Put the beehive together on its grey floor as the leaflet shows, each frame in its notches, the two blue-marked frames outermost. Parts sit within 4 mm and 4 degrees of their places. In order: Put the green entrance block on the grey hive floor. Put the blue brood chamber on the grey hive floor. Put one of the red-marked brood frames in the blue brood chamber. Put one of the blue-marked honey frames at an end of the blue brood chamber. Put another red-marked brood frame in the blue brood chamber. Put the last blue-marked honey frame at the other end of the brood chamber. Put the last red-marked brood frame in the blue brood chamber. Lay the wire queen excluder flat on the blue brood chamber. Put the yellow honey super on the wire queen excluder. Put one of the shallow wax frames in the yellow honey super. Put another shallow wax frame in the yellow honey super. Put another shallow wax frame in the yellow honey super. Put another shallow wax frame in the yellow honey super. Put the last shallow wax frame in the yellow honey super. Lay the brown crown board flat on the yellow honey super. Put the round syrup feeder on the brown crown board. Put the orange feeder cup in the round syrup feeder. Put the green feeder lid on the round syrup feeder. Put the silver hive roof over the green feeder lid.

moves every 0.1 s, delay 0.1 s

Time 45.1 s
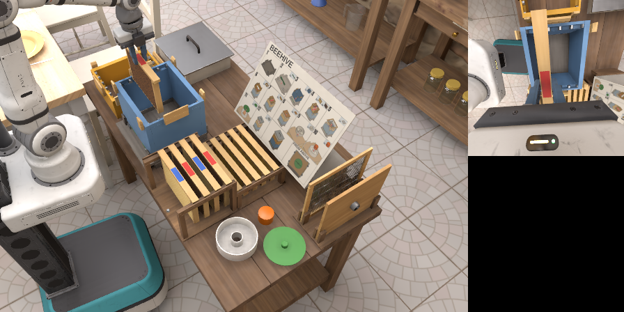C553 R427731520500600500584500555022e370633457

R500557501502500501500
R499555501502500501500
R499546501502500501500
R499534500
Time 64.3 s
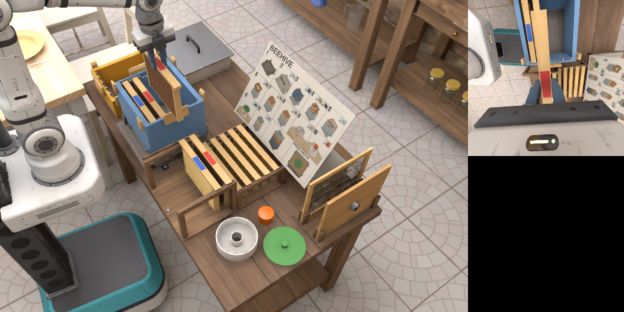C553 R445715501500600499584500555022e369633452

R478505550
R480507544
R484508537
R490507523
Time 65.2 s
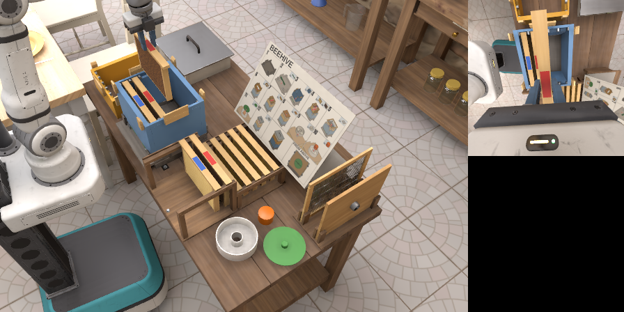C553 R435719525500600500584500555022e373633460

hold
R500507500
R500517500
R500533500
R500545500
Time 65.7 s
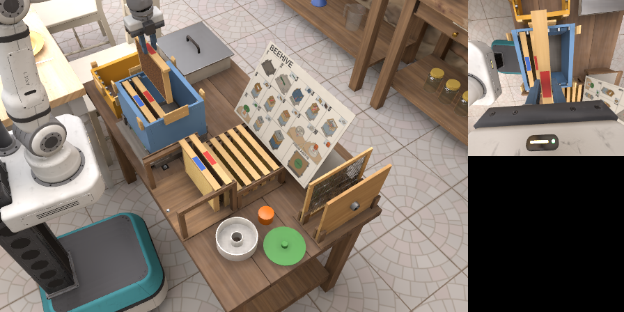C553 R435724525500600500584500555022e374634461

R500553501501500500500
R499556501
R499557501501500501500
R499554501502500501500
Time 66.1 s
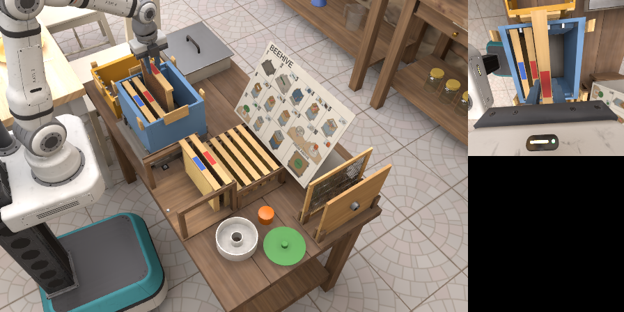C553 R435746525500600501584500554022e380635467

R500545501502500501500
R499534500
R499522500
R500513500
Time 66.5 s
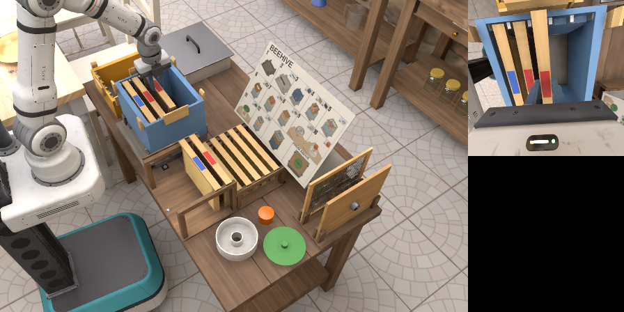C553 R434764526499600503584500554022e389639476

R501506498
R501504497
R501504498499500500500
R500506500498500499500
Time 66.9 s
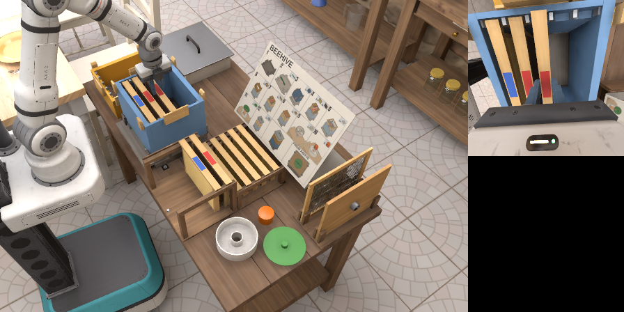C553 R435767525499600503584500554022e391640477

R500507501498500498500
R499506500
R500504500
hold
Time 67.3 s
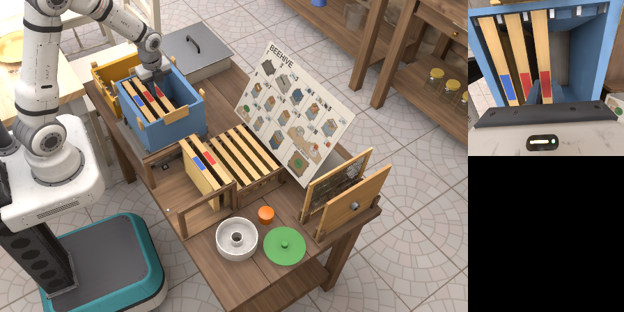C553 R435770525500600500584499554022e392641479

R500500500
R500500500500500500500
R500501500500500500510
R500501500499500500506
hold
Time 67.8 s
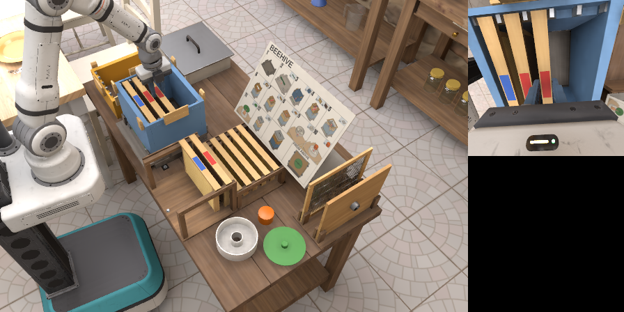C553 R435770525500600500584500554029e392642480

hold
R500498499
R500493500
R500487500
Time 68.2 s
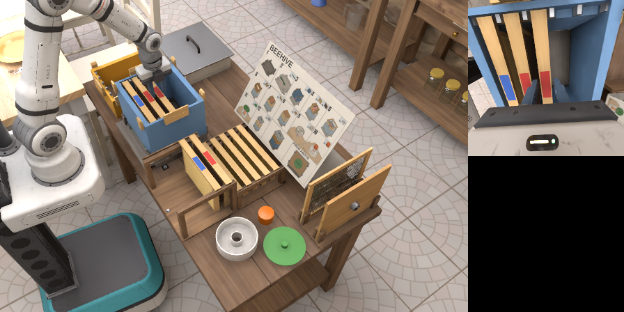C553 R435770525500600499584500554032e392642480

R501482498
R503481494
R509483484
R515486473
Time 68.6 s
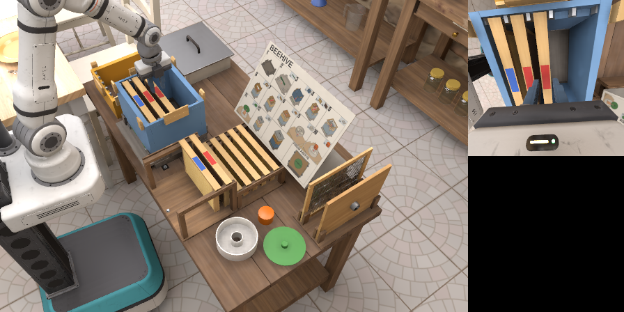C553 R436763524500600500584500555028e389640476

R521486463
R524485458
R525486455500500500500
R526488454
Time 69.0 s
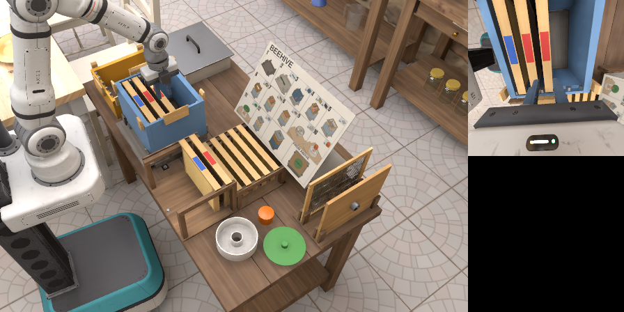C553 R444757508500600500584500555028e387637468

R526494454
R526501454
R525510455
R524517456
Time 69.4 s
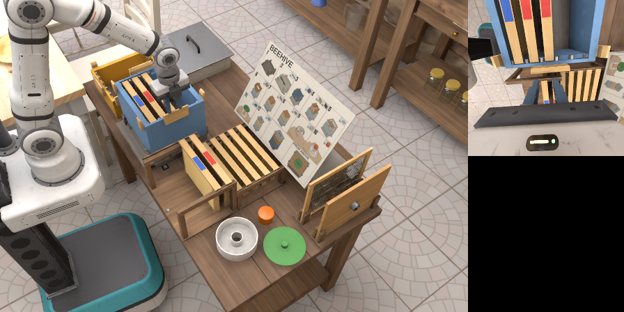C553 R455756489500600501584500555028e388636461

R524522457
R523524459
R521523463
R517519469
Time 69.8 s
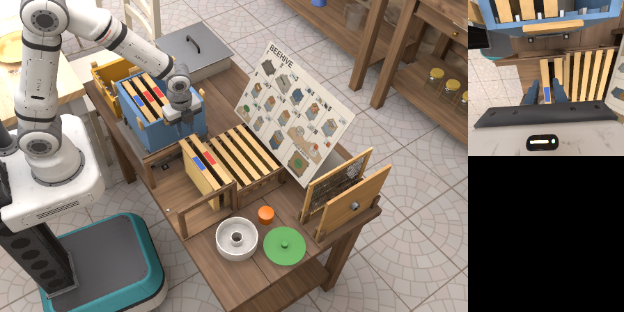C553 R464764471500600501584500555028e398639457

R511512481
R506505491
R502502497
hold
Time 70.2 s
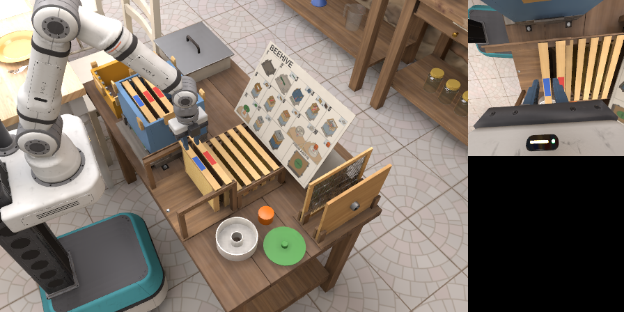C553 R468769464500600500584500555028e405641455

hold
hold
hold
R503503497
R505507492
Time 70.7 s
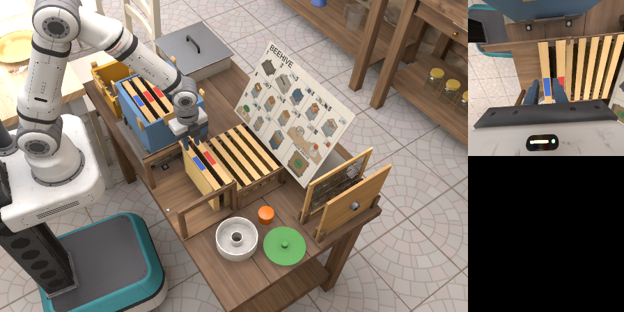C553 R468769464500600500584500555028e405642455

R509514486
R512520481
R511521483
R509519488499500500500
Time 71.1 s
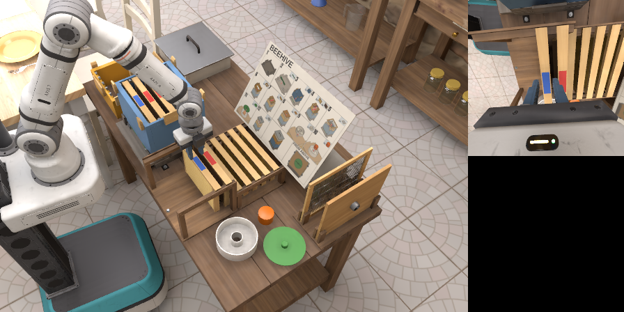C553 R472776458500600500584500555028e411644453

R504515494
R501512497
R500507499
R500502500
